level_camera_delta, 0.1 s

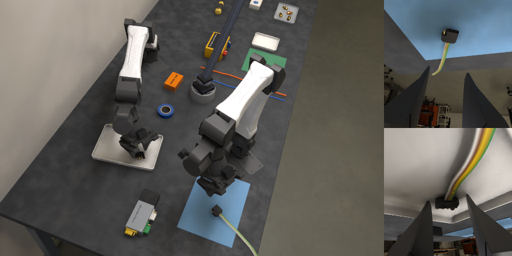R -96 1044 711, 34 87 -36, 74 -1 67, 50. L 154 948 525, 34 88 -34, 73 -1 69, 50. Camera 1861, 7 78 62, 100 -9 0

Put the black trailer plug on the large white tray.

R499495501500500500500 L500500500
